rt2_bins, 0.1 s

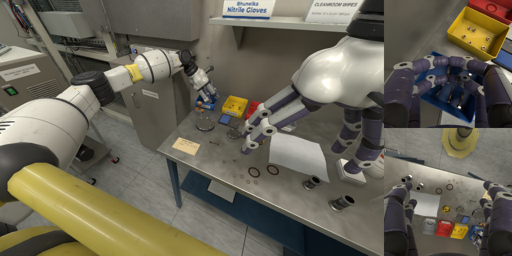R 449 -129 264, 0 0 -100, -15 99 0, 202, tips 29 -117 235, 29 116 235, -29 116 235, -29 -116 235. L 995 205 38, 27 -56 -78, -90 -43 0, 0, tips 29 12 210, 29 -11 210, -29 -13 210, -29 13 211. Camera 148 31 535, 68 27 -68, 37 -93 0

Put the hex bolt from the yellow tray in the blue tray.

0 128 128 128 128 128 128 0 128 128 128 128 128 128 128 128 128 128 128 128 128 128 128 128 128 128 255 128 128 128 128 128 128 128 128 128 128 128 128
